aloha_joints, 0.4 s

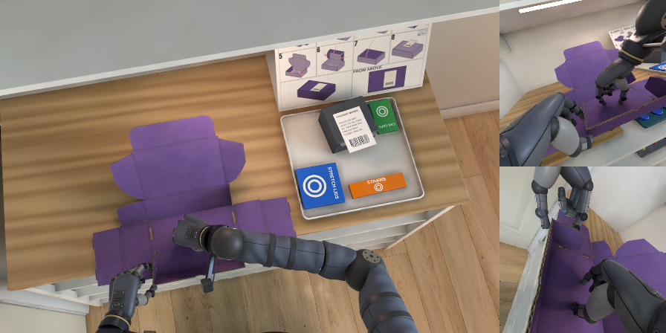R joints 52 8 -68 88 37 -65 9, 524 112 818, 13 -7 -99, 52 86 0, 21, tips 15 22 124, 15 74 126, 6 43 74, -10 40 66, -21 39 60. L joints -15 28 9 128 48 -54 10, 449 227 855, 26 -44 -86, -95 6 -32, 19, tips 15 -23 124, 15 -71 126, 6 -43 74, -10 -41 66, -21 -40 60. Torso joints 664. Base. Camera 253 39 2115, 31 -9 -95, -25 -97 1
[-0.259, 0.483, 0.153, 2.237, 0.840, -0.947, 0.175, 0.19, 0.015, -0.023, 0.124, 0.015, -0.071, 0.126, 0.006, -0.043, 0.074, -0.010, -0.041, 0.066, -0.021, -0.040, 0.060, 0.901, 0.132, -1.191, 1.529, 0.641, -1.141, 0.151, 0.22, 0.015, 0.022, 0.124, 0.015, 0.074, 0.126, 0.006, 0.043, 0.074, -0.010, 0.040, 0.066, -0.021, 0.039, 0.060, 0.664, 0.000, 0.000, 0.000]

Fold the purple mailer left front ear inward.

[-0.246, 0.475, 0.144, 2.245, 0.808, -0.974, 0.203, 0.20, 0.015, -0.024, 0.124, 0.015, -0.071, 0.126, 0.006, -0.043, 0.074, -0.010, -0.041, 0.066, -0.021, -0.040, 0.059, 0.884, 0.135, -1.199, 1.511, 0.635, -1.121, 0.150, 0.20, 0.021, 0.023, 0.125, 0.015, 0.072, 0.126, 0.006, 0.043, 0.074, -0.010, 0.040, 0.065, -0.021, 0.039, 0.060, 0.664, 0.000, 0.000, 0.000]
